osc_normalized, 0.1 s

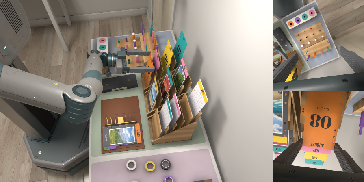R 649 142 171, 94 29 -21, -29 96 0, 94. L 503 420 420, 0 0 -100, 0 100 0, 128. Camera 745 -536 909, -14 55 -82, 98 18 -5

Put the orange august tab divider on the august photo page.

[0.013, 0.007, 0.077, 0.000, 0.000, 0.000, -0.44, 0.000, 0.000, 0.000, 0.000, 0.000, 0.000, -1.00]
